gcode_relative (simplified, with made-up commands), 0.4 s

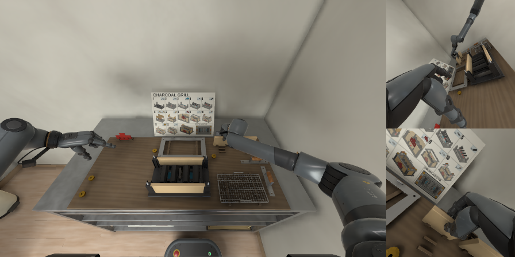R 657 -189 90, 1 0 -100, 100 1 1, 8, tips 17 34 123, 24 58 124, 6 58 124, -13 41 58. L 458 402 230, 14 -29 -95, -40 86 -32, 71, tips 17 13 122, 29 -105 124, 6 -44 75, -13 -40 66. Base. Head 0 45. Camera 132 0 696, 71 0 -71, 0 -100 0

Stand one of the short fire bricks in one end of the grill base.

T1 G91 G1 X-10.8 Y5.7 Z48.8 A0.0 B-0.1 C10.7 S0.0
T1 M100 (ring) -0.1 0.8 -1.6
T2 G91 G1 X0.0 Y0.0 Z0.0 A0.0 B0.0 C0.0 S70.3
